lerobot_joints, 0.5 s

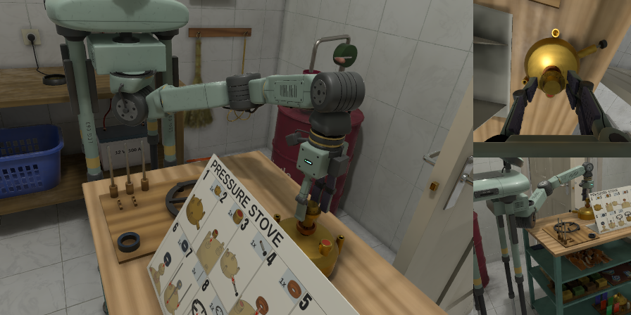R joints -49 105 79 56 83 107 157, 821 220 152, 0 0 -100, -23 97 0, 52. Torso joints 606. Base. Camera 1225 -196 563, -76 43 -49, 46 89 7
{"j1.pos": -49.3, "j2.pos": 105.4, "j3.pos": 79.3, "j4.pos": 55.9, "j5.pos": 82.9, "j6.pos": 107.3, "j7.pos": 157.4, "grip.pos": 44, "t1.pos": 605.7, "forward.pos": 0.0, "left.pos": 0.0, "turn_left.pos": 0.0}

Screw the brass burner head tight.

{"j1.pos": -49.4, "j2.pos": 106.5, "j3.pos": 81.3, "j4.pos": 55.6, "j5.pos": 80.9, "j6.pos": 106.4, "j7.pos": 99.8, "grip.pos": 44, "t1.pos": 605.7, "forward.pos": 0.0, "left.pos": 0.0, "turn_left.pos": 0.0}
